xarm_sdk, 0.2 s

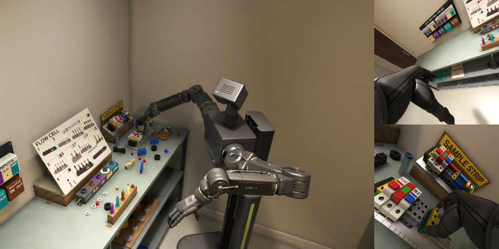R 417 -632 73, -1 0 -100, 85 -53 -1, 25, tips 12 14 104, 13 65 105, 6 38 53, -8 35 47, -18 35 43. L 362 465 351, 0 0 -100, -100 0 0, 81, tips 13 10 103, 18 -89 104, 3 -90 105, -11 -90 102, -24 -88 86. Base. Camera 589 1232 1193, -22 -84 -49, -97 21 8
right.set_servo_cartesian([416.9, -631.6, 72.7, -179.7, 0.3, 57.9])
right.set_gripper_position(262)
right.move_thumb(12.1, 13.7, 104.3)
right.move_index(12.9, 64.6, 105.5)
right.move_middle(5.6, 37.6, 52.8)
right.move_ring(-8.1, 35.3, 47.3)
right.move_little(-18.3, 34.9, 43.1)
left.set_servo_cartesian([362.2, 465.0, 350.8, 179.9, 0.0, -90.0])
left.set_gripper_position(850)
left.move_thumb(12.6, 10.3, 103.3)
left.move_index(17.8, -89.0, 104.3)
left.move_middle(3.3, -89.5, 105.3)
left.move_ring(-10.6, -90.1, 102.1)
left.move_little(-23.7, -87.9, 85.8)
base.move(0.0, 0.0, 0.0)

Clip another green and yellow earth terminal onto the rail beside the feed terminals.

right.set_servo_cartesian([419.3, -624.7, 68.8, -180.2, 0.2, 56.3])
right.set_gripper_position(100)
right.move_thumb(15.1, 32.7, 100.2)
right.move_index(14.3, 45.7, 101.4)
right.move_middle(5.6, 37.1, 53.5)
right.move_ring(-9.1, 36.3, 46.3)
right.move_little(-18.0, 34.5, 43.1)
